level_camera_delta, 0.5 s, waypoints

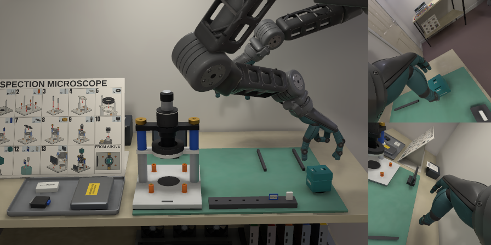R 150 504 1610, 0 100 0, -97 0 25, 54, tips 15 -1 124, 15 94 125, 6 43 74, -10 41 66. L 367 586 1320, -1 100 -1, -99 -1 -13, 74, tips 15 -2 125, 24 -91 125, 7 -91 125, -10 -40 66. Base. Camera 701, 0 35 94, 100 1 0

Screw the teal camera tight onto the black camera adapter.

R499500500500500500501t500499500m500500500r500500500 L500550501501500499501t500500500i500500500m500500500r500500499 B500500500
